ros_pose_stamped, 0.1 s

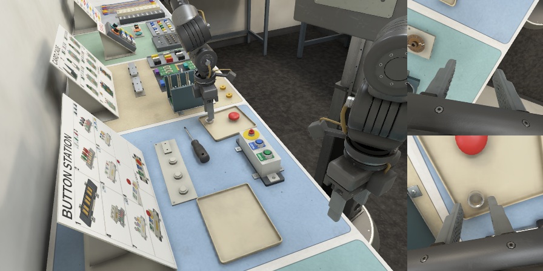R 401 -273 47, -4 -1 -100, 34 94 -3, 37. L 486 292 172, 0 0 -100, -100 10 0, 56. Base. Camera 862 434 617, -41 -67 -62, -82 57 -8
right_pose: {position: {x: 0.4007, y: -0.2730, z: 0.0469}, orientation: {x: -0.174, y: -0.985, z: 0.010, w: 0.020}}
right_gripper: {position: 0.0373}
left_pose: {position: {x: 0.4863, y: 0.2921, z: 0.1716}, orientation: {x: 0.672, y: -0.740, z: 0.000, w: 0.001}}
left_gripper: {position: 0.0565}
base: {forward: 0.0000, left: 0.0000, turn_left: 0.000}

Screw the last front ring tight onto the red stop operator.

right_pose: {position: {x: 0.4011, y: -0.2740, z: 0.0455}, orientation: {x: -0.065, y: -0.998, z: 0.001, w: 0.003}}
left_pose: {position: {x: 0.4863, y: 0.2924, z: 0.1712}, orientation: {x: 0.672, y: -0.740, z: 0.000, w: 0.001}}
base: {forward: 0.0001, left: 0.0000, turn_left: 0.000}
